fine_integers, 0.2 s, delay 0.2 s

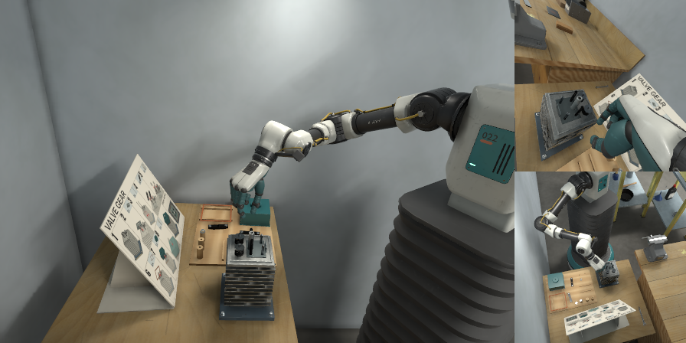R 441 -376 223, 3 8 -100, 98 17 5, 11, tips 15 28 124, 15 66 125, 7 44 75, -10 40 66, -22 39 60. Base. Camera 855 230 698, -52 -73 -43, -83 55 8
44110,-37553,22276,-19975,-23824,-1333,1143,1489,2830,12409,1519,6552,12528,665,4395,7462,-1013,4042,6611,-2165,3862,5980,0,0,0

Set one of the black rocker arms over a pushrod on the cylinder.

43945,-41057,19740,-23086,-20215,-1373,1163,1499,2807,12413,1501,6580,12527,661,4340,7409,-1022,4024,6532,-2139,3858,5983,-2,18,-1
